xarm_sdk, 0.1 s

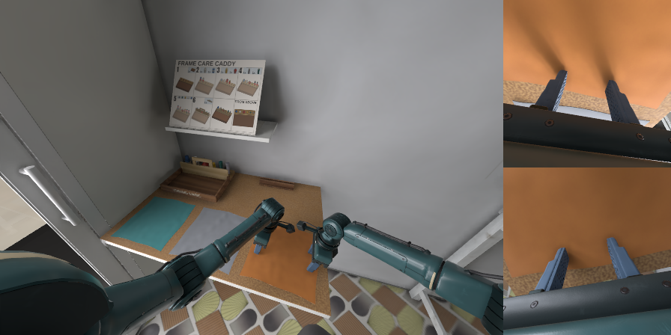R 491 -77 15, 1 16 -99, 100 -2 0, 55. L 495 118 15, 1 18 -98, -100 3 0, 55. Base. Head 18 33. Camera 113 27 628, 80 26 -54, 31 -95 0
right.set_servo_cartesian([491.2, -77.4, 14.9, 179.9, -9.3, 88.7])
right.set_gripper_position(428)
left.set_servo_cartesian([494.6, 118.1, 14.8, -179.9, 10.5, -91.7])
left.set_gripper_position(428)
base.move(0.0, 0.0, 0.0)
head.move(18.0, 33.1)

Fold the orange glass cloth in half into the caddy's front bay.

right.set_servo_cartesian([490.5, -77.6, 11.9, 180.3, -9.2, 88.7])
right.set_gripper_position(367)
left.set_servo_cartesian([494.6, 118.1, 10.9, -180.0, 10.4, -91.6])
left.set_gripper_position(374)
